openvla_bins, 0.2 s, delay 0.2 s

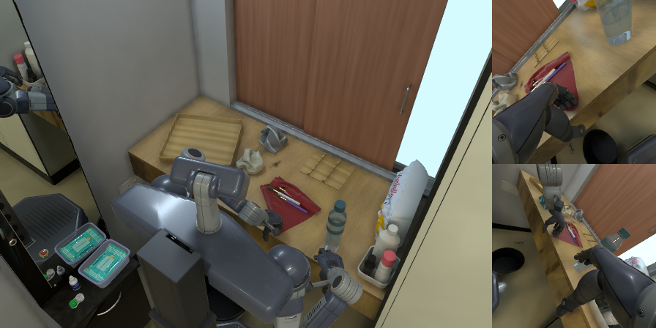R 250 364 1460, -2 53 85, -12 -84 53, 96, tips 15 -12 123, 21 105 125, 4 106 125, -13 107 122, -28 104 102. L 101 274 1714, -3 73 68, -71 47 -53, 46, tips 15 -17 125, 21 -77 126, 3 -77 125, -12 -78 121, -27 -80 109. Base. Camera 2235, -1 -70 -72

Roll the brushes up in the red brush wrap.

128 128 128 128 128 128 255 128 128 128 128 128 128 128 128 128 128 128 128 128 128 128 126 131 125 129 129 128 118 128 128 128 128 128 128 128 128 128 128 128 128 128 128 128 128 128 128
